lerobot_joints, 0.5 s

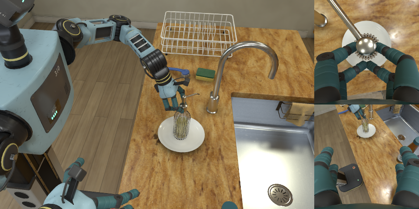R joints -5 63 49 124 -53 96 -115, 337 -281 431, 27 77 -58, 92 -38 -8, 112, tips 19 -66 131, 19 66 131, -19 66 131, -19 -66 131. L joints 50 61 -59 126 -127 79 -41, 473 203 172, 43 -7 -90, -17 -98 0, 25, tips 18 20 130, 19 -21 131, -19 -6 125, -19 6 125. Torso joints 861. Camera 476 -524 925, -8 70 -71, 99 12 0
{"right_j1.pos": -4.9, "right_j2.pos": 63.1, "right_j3.pos": 48.8, "right_j4.pos": 124.2, "right_j5.pos": -52.7, "right_j6.pos": 96.0, "right_j7.pos": -115.0, "right_grip.pos": 100, "right_thumb_x.pos": 18.6, "right_thumb_y.pos": -65.8, "right_thumb_z.pos": 131.2, "right_index_x.pos": 18.6, "right_index_y.pos": 65.7, "right_index_z.pos": 131.2, "right_middle_x.pos": -18.6, "right_middle_y.pos": 65.7, "right_middle_z.pos": 131.2, "right_ring_x.pos": -18.6, "right_ring_y.pos": -65.7, "right_ring_z.pos": 131.2, "left_j1.pos": 49.6, "left_j2.pos": 61.4, "left_j3.pos": -58.8, "left_j4.pos": 126.1, "left_j5.pos": -127.3, "left_j6.pos": 79.2, "left_j7.pos": -40.7, "left_grip.pos": 23, "left_thumb_x.pos": 18.2, "left_thumb_y.pos": 20.3, "left_thumb_z.pos": 130.4, "left_index_x.pos": 18.6, "left_index_y.pos": -21.1, "left_index_z.pos": 130.7, "left_middle_x.pos": -18.6, "left_middle_y.pos": -5.6, "left_middle_z.pos": 125.4, "left_ring_x.pos": -18.6, "left_ring_y.pos": 5.8, "left_ring_z.pos": 125.4, "t1.pos": 861.3}

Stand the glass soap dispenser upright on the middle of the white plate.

{"right_j1.pos": -4.9, "right_j2.pos": 63.1, "right_j3.pos": 48.9, "right_j4.pos": 124.2, "right_j5.pos": -52.7, "right_j6.pos": 96.1, "right_j7.pos": -115.0, "right_grip.pos": 100, "right_thumb_x.pos": 18.6, "right_thumb_y.pos": -65.8, "right_thumb_z.pos": 131.2, "right_index_x.pos": 18.6, "right_index_y.pos": 65.7, "right_index_z.pos": 131.2, "right_middle_x.pos": -18.6, "right_middle_y.pos": 65.7, "right_middle_z.pos": 131.2, "right_ring_x.pos": -18.6, "right_ring_y.pos": -65.7, "right_ring_z.pos": 131.2, "left_j1.pos": 50.3, "left_j2.pos": 61.6, "left_j3.pos": -58.1, "left_j4.pos": 126.7, "left_j5.pos": -126.2, "left_j6.pos": 80.2, "left_j7.pos": -40.7, "left_grip.pos": 53, "left_thumb_x.pos": 19.1, "left_thumb_y.pos": 39.6, "left_thumb_z.pos": 130.5, "left_index_x.pos": 18.6, "left_index_y.pos": -35.0, "left_index_z.pos": 130.9, "left_middle_x.pos": -18.6, "left_middle_y.pos": -32.0, "left_middle_z.pos": 130.0, "left_ring_x.pos": -18.6, "left_ring_y.pos": 32.2, "left_ring_z.pos": 130.0, "t1.pos": 861.3}
